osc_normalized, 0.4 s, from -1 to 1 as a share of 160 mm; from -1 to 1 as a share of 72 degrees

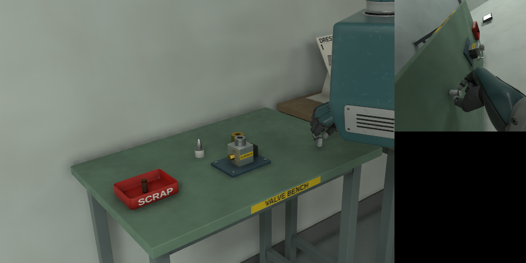R 290 -446 39, 38 -26 -89, 57 82 1, 7, tips 15 31 124, 16 63 125, 6 43 74, -10 40 66, -21 39 59. Base. Camera -107 854 604, 52 -77 -37, -84 -54 -6

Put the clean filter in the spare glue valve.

[0.000, 0.000, 0.000, 0.000, 0.000, 0.000, 0.99, 0.000, 0.033, 0.001, 0.000, -0.033, 0.000, 0.000, 0.000, 0.000, 0.000, 0.000, 0.000, 0.000, 0.000, 0.000, 0.000, 0.000, 0.000]
